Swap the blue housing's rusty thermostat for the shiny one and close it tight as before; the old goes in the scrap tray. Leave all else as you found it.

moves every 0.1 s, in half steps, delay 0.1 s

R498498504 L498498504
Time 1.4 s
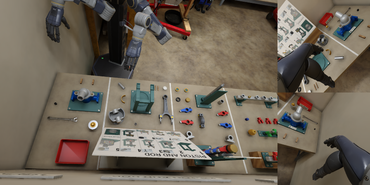C562 R412659419500600500470500405096t515488623i521606624m504606625r487607622l472604602e468655476 L510673392500600500531500595096t515512623i521394624m504394625r487393622l472396602e567671452

R498494504 L498494504
R499484502e500484500 L499482502e500484500
R499468502e500468500 L499466502e500468500
R498456504e498458499 L498454504e499458497
R498446504e498452495 L498446504e499452493
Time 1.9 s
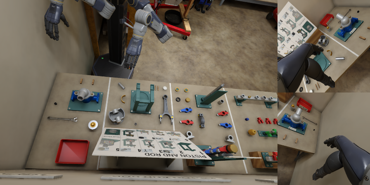C562 R412654419500600500470500405096t515488623i521606624m504606625r487607622l472604602e468651476 L510668392500600500531500595096t515512623i521394624m504394625r487393622l472396602e567667452

R498450504e497456496 L498452504e500456496
R498460504e498462499 L498460504e500462500
R498466504e499464502 L499464502e499464502
R498460504e500460500 L499458502e500460500
R498460504e500460500 L498458504e500460500
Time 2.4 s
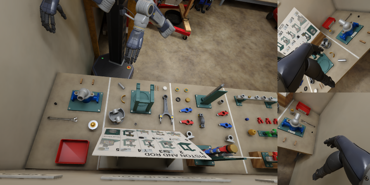C562 R412642419500600500470500405096t515488623i521606624m504606625r487607622l472604602e468639476 L510655392500600500531500595096t515512623i521394624m504394625r487393622l472396602e567655451

R498460504e500462500 L498460504e500462500
R498466504e500466500 L498464504e499466502
R499476502e500472504 L498474504e499472506
R499490502
hold
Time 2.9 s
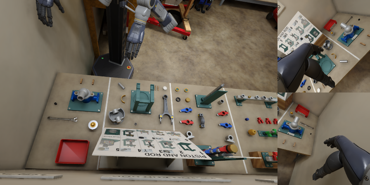C562 R412633419500600500470500405096t515488623i521606624m504606625r487607622l472604602e468629476 L510647392500600500530500595096t515512623i521394624m504394625r487393622l472396602e567645452

hold
hold
hold
B501501500
B505504503
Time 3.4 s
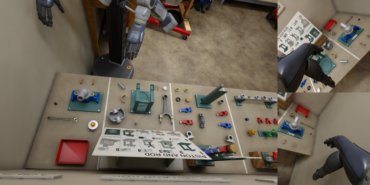C562 R412633419500600500470500405096t515488623i521606624m504606625r487607622l472604602e468629476 L510647392500600500530500595096t515512623i521394624m504394625r487393622l472396602e567645452

L499498502 B512509507
B520515511
B528521515
B535527519
R502500496 B541532522
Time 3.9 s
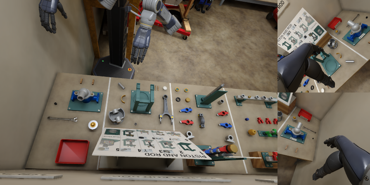C562 R422633402500600500474500403096t515488623i521606624m504606625r487607622l472604602e476629461 L522647380500600500526500597096t515512623i521394624m504394625r487393622l472396602e576645442

B546536524
B549538527
B550540528
B551540529
B552540528
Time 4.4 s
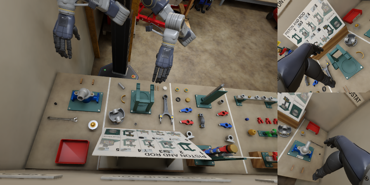C562 R446633369500600500483500401096t515488623i521606624m504606625r487607622l472604602e491629437 L547647356500600500517500599096t515512623i521394624m504394625r487393622l472396602e593645426

B550539528
B547538526
B544534524
B539530521
B533525518
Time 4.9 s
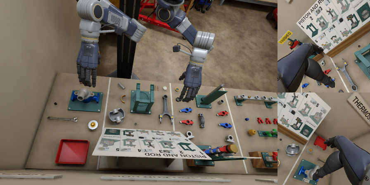C562 R477633334500600500494500400096t515488623i521606624m504606625r487607622l472604602e517628403 L579647332500600500506500600096t515512623i521394624m504394625r487393622l472396602e619645405

B526520514
B518514510
B510508506
hold
hold
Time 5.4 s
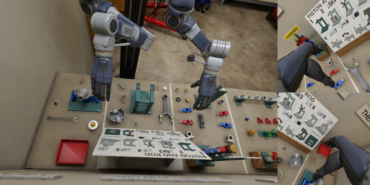C562 R488633324500600500497500400096t515488623i521606624m504606625r487607622l472604602e525628395 L590647325500600500503500600096t515512623i521394624m504394625r487393622l472396602e627645399

hold
hold
hold
hold
hold
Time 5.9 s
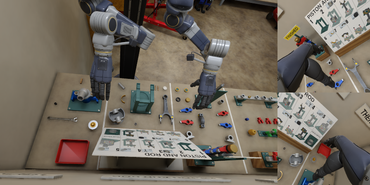C562 R487633324500600500497500400096t515488623i521606624m504606625r487607622l472604602e525628395 L589647326500600500503500600096t515512623i521394624m504394625r487393622l472396602e627645399

hold
hold
hold
hold
Li499500500m500513500r500505501
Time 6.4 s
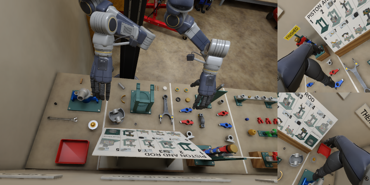C562 R487633324500600500497500400096t515488623i521606624m504606625r487607622l472604602e525628395 L589647326500600500503500600096t515512623i521394624m504394625r487393622l472396602e627645399

Li497500500m500539491r500528499l501515506
Li495500500m501556468r501560477l505546502
Li495500500m502545454r502558452l507563477
Lm502521461r505532448l506546454
Lm501505480r502507469l504517459
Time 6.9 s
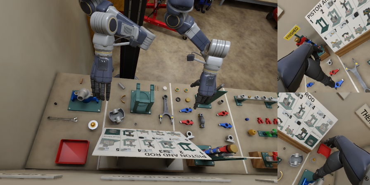C562 R487633324500600500497500400096t515488623i521606624m504606625r487607622l472604602e525628395 L589647326500600500503500600072t515512623i515395624m506456581r490460577l478461582e627645399

Lr500500493l501500479
Lr500500498l501499496
Ll501500498
hold
Ri499500500m500491500r500498500 Lr500500499
Ri497500500m500470494r500475500l501490505 Ll500499499
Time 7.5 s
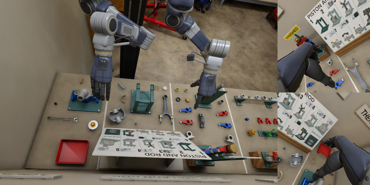C562 R487633324500600500497500400096t515488623i521606624m504606625r487607622l472604602e525628395 L589647326500600500503500600072t515512623i515395624m506456575r490460567l479462560e627645399

Ri495500500m501448474r501445484l504460505
Ri495500500m502450454r502442458l507438483
Rm502471458r502464448l506449456
Rr501489463l503477457
Rr501499485l500499475
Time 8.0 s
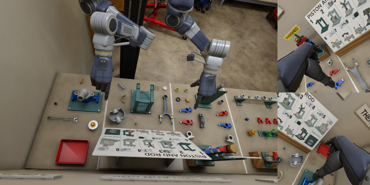C562 R487633324500600500497500400072t515488623i515605624m506544578r489541575l479538575e525628395 L589647326500600500503500600072t515512623i515395624m506456575r490460567l479461560e627645399

Rm500500498r501500496l500501494
Rl501500498
Rr500500499l501500498
R495500502
R488500501500502500500
R477502502499506502500l500500499e492512489
R466504501498510504500e485520481
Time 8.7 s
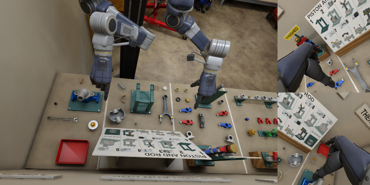C562 R486633324499600500496500400072t515488623i515605624m506544575r490540566l479539560e524629393 L589647326500600500503500600072t515512623i515395624m506456575r490460567l479461560e627645399

R455506500498512504500e477524473
R445508502498514504500e474528472
R437508502496516505500e468532469
R428510505497518505500e461538465
R421512511497522505500e453542464
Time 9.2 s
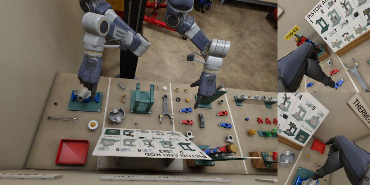C562 R471635324495600498483497402072t515488623i515605624m506544575r490540566l479539560e516638385 L589647326500600500503500600072t515512623i515395624m506456575r490460567l479461560e627645399

R414512516496524507500e448546466
R407514521497524510500e441550467
R406516528499524511500e432552471
R403518535499526511500e425556476
R404522542500526509500e418558482
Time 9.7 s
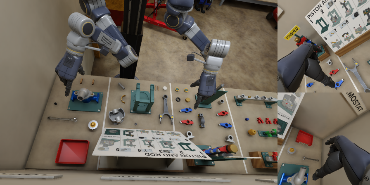C562 R450639328487599498463494407072t515488623i515605624m506544575r490540566l479539560e503649378 L589647326500600500503500600072t515512623i515395624m506456575r490460567l479461560e627645399

R404524551502526510500e413558491
R407524559504526511500e411558503
R411528568504524511500e411558514
R418530576506524510500e412558526
R427532580507522508500e415554537
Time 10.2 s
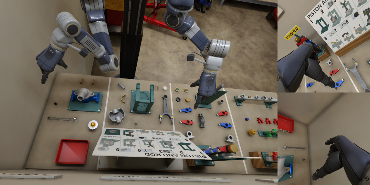C562 R423646343478597504443491419072t515488623i515605624m506544575r490540566l479539560e479665377 L589647326500600500503500600072t515512623i515395624m506456575r490460567l479461560e627645399

R439530570505512507500e422548546
R457526546505496504500e429540550
R481520515501478503500e438530545
R498514490497464501500e449522540 L499500502
R509512478496460498500e455516533
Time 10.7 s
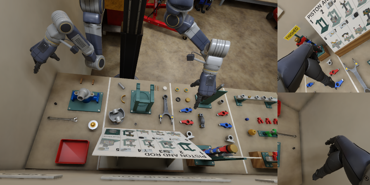C562 R410653357472596509441490420072t515488623i515605624m506544575r490540566l479539560e458677390 L589647326500600500503500600072t515512623i515395624m506456575r490460567l479461560e627645399

R515512474495460496500e456512534
R518516477497462492500e457512537
R517520484498466490500e459510538
R517526488500470487500e465510541
R519528494501474485500e469508541
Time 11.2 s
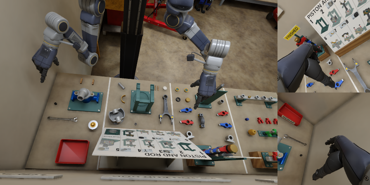C562 R414658351476597497473491404072t515488623i515605624m506544575r490540566l479539560e446681400 L589647326500600500503500600072t515512623i515395624m506456575r490460567l479461560e627645399

R520530501502478483500e475508541
R520532505503480481500e481506540
R520532510503484479500e483504539
R519530511504488478500e486504538
R520528514504488478500e491502536
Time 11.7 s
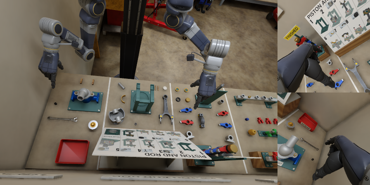C562 R420667350493600497492496400072t515488623i515605624m506544575r490540566l479539560e440683411 L589647326500600500503500600072t515512623i515395624m506456575r490460567l479461560e627645399

R522526515504490478500e495502533
R522524515502492477500e498504530
R522520515502492479500e500504527
R521514512502494479500e499502524
R521512512502494479500e501500521
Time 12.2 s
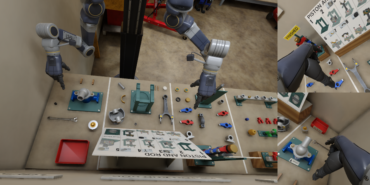C562 R427674354514599500501500400072t515488623i515605624m506544575r490540566l479539560e439684420 L589647326500600500503500600072t515512623i515395624m506456575r490460567l479461560e627645399

R518510513502494483500e502502519
R514508512501496485500e503502517
R513504509501498485500e503500512
R512502508499498488500e502500510
R508502506500498491500e503502508
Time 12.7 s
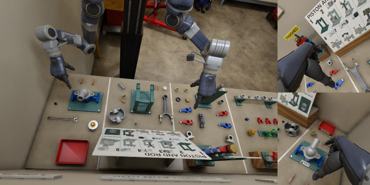C562 R433676357531595502505501400072t515488623i515605624m506544575r490540566l479539560e440684425 L589647326500600500503500600072t515512623i515395624m506456575r490460567l479461560e627645399

R506502505499498493500e502500505
hold
hold
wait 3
R500498504
hold
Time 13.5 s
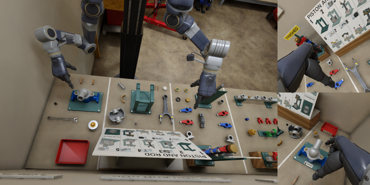C562 R435677357535593502507500400072t515488623i515605624m506544575r490540566l479539560e440684427 L589647326500600500503500600072t515512623i515395624m506456575r490460567l479461560e627645399

hold
hold
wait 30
R499500502t500502501i500494502 L479502512501500503500t500498501i500506502
Rt500510502i500484502 L455504520500500504500t500490502i500516502
R499502502t500512501i500484501 L430506528501502507500t500488501i500516501
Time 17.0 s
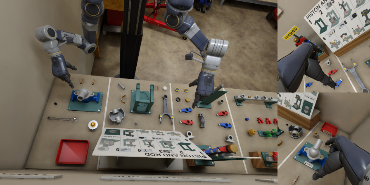C562 R435677357535593502507500400066t515490624i515598626m506544575r490540566l479539560e440684427 L584647328498600500503500600066t515510624i515402626m506456575r490460567l479461560e626646398

Rt500513501i500489500 L411508537499502511500t500487501i500511500
R497502501i500490499 L400510540501502512500i500510500e480512472
R497504501i500489500 L400510540501502512500i500512500e490492471
R500504500t500503498i500488500 L403510539501502512500t500497498i500511500e492484467
R500502500t500507499i500488500 L405510540501502512500t500493499i500512500e481492457
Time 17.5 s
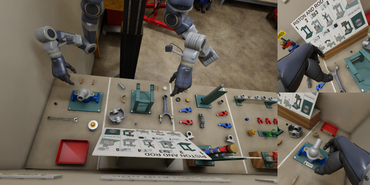C562 R434678357536593502507500400041t515504625i515578625m506544575r490540566l479539560e441685427 L558650338488599501505500600041t515496625i515423626m506456575r490460567l479461560e622646391

R500504500t500510500i500488500 L403510539501502512500t500490500i500513500e470494447
Rt500511500i500495500 L401512538501502512500t500489500i500506500e472480444
R500504500t500511500i500495500 L402514537501502512500t500489500i500505500e464480442
R500504500t500510500 L403516535501502512500t500490500e448496439
R500504500501500498500t500511500i500497500 L403520530501502512500t500489500e433508441
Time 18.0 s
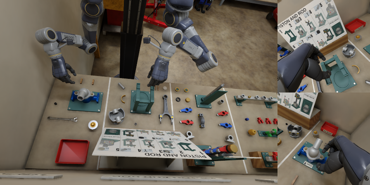C562 R434679357535593502507500400022t515519625i515567626m506543574r490540566l479539560e442685427 L533654347479598502507499600022t515481625i515433626m506456574r490460567l479461560e615643378

R500504500t500504499i501494499 L401524525501502512500t500496499i501507498r500499499e426512446
R500504500t501517495i503480494m500500497r500500498l500501498 L400526522501502512500t501483495i503519493m500500497r500500497l500500498e424514454
R500506500t500503499i500497499m500500499r499500500l500501500 L402530519499502511500t500498499i500502499m500500499r500500499l500501500e422516464
Rt501514496i501490496m500500498r500500499l500500499 L404534515499502511500t501489498i501506498m500500499r500500499l500500499e424518474
R502502501t499495502i498512503m500500502r500500501l500499501 L404536513501500512500t501483495i502512495m500500497r500500497l500500498e427518480
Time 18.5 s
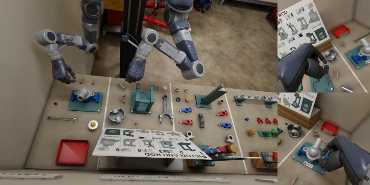C562 R434680356536593503507500400002t516533622i517555623m506544573r490540565l479540559e442685427 L505661353469595503508500600003t516468622i517444623m506456573r490460565l479461559e594646364

R500502500 L406540510500500509500t502481493i503516493l501500497e429518485
R500504500 L406542505500502509500t499510503i498486504m500500502r500500502l500500502
L404542504499502511500m500500502l500500502
R501502503 L407542503499502511500m500500503r500500502l500500502
L408542502500502509500r500500501l500500501
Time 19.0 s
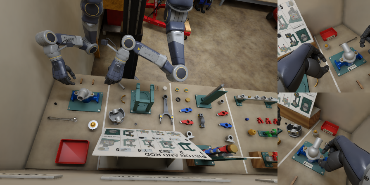C562 R434681356536593503507500400010t515529624i515564625m506544575r490540566l478539560e443685427 L477673355461592504510500600007t516469624i516438625m506456573r490460566l479461559e573651361

R502500501 L412540502500500509500
L432530502500500509500
L454520502i499500500
R504500502 L478510500500500504500
hold
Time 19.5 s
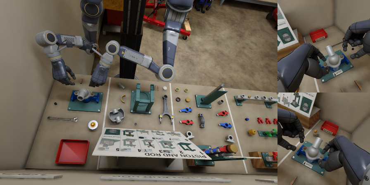C562 R434682355536593503507500400011t515528624i515564625m506544575r490540566l478539560e443685427 L457682355455589505511500599010t515471624i515436625m506456574r490460566l479461560e558656363

hold
hold
hold
R501498503
hold
R504496502 L504496502
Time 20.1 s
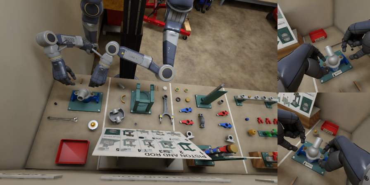C562 R434682355536593503507500400011t515528624i515564625m506544575r490540566l478539560e443685427 L457682355455589505511500599011t515471624i515436625m506456574r490460566l479461560e558656363

hold
hold
hold
R502514496 L502512496e505498498
R500528487 L502528487e509502500
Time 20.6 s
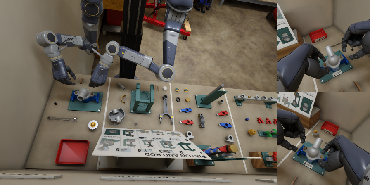C562 R434682355536593503507500400011t515528624i515564625m506544575r490540566l478539560e443685427 L458682355455589505511500599011t515471624i515436625m506456574r490460566l479461560e558656363

R500542478 L502542477
R499550475 L502550472
R499552475 L503554475
R500550478499502502500 L503552479e509510509
R502542487 L503542486
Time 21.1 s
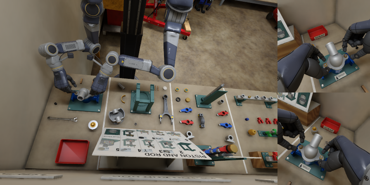C562 R433696348536593503506501400011t515528624i515564625m506544575r490540566l478539560e448686428 L457696348455589505511500599010t515471624i515436625m506456574r490460566l479461560e562659366

R497530496 L500530496
R478514500 L486516502
R461504503 L474504507
R471498515 L481498520498500499500
R495498529 L503498530
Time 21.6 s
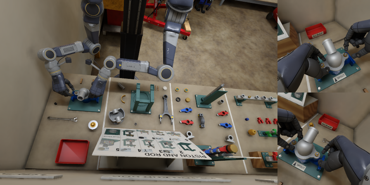C562 R428701347536593502506500400011t515528624i515564625m506544575r490540566l478539560e447686428 L454700347455589505510500599011t515471624i515434625m506456574r490460566l479461560e559660367

R539498526 L541502525e538510505
R572498508 L571502501e568510507
R563496475 L560502465i499505499e553500501
R533498451i501492499 L517496451i500508499e512488490
R472500462 L464498465i500502500e460480482
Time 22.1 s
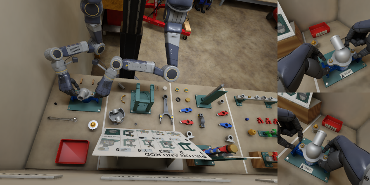C562 R437700347536593502506500400012t515528624i515567626m506544575r490540566l478539560e455687429 L463700346455589504511500599011t515471624i515435625m506457574r490460566l479461560e568662368

R428502487 L428500501i500499500e431484486
R438500527t497502500i500501500 L446500538e452498499
R469502554t491505500i500501500 L481504562t510499501i500499500e486514511
R528502543t497502500 L530502539t511498501e532518516
R568498516 L571500506t502499500e567516513
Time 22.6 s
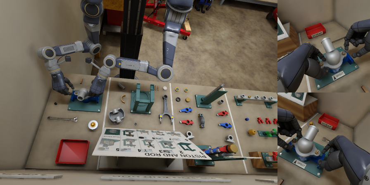C562 R428701350536593502506500400011t516529625i515565625m506544575r490540566l478539560e448686428 L455700350455589505511500599011t515472624i515435625m506456574r490460566l479461560e559660366

R565496476 L561502465e553502501
R537498451i501492499 L525500450t498500500i499508498e513488491
R473498460i501494499 L467496464t499500500i500502499e461480483
R428500487i500498500 L427500500e431484486
R438502523t499505499 L445500535e451498500
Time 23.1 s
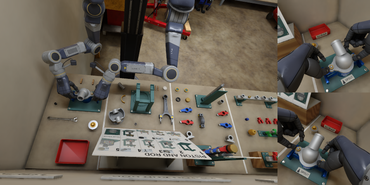C562 R434700344536593503507501400016t521523625i515564625m506544575r490540566l478539560e448686427 L459700342455589505511500599010t511471624i515436625m506456574r490460566l479461560e564659366

R472502549t493509498i499501500 L480506559t511499501e488514512
R532500540t499503499i500501500 L530504539t514498501e531518513
R570498516 L571498506t503499500e568514511
R561496481t500499500 L561500470t499500500i499502500e552502503
R536500458i501494499 L521498457i499506500e512490493
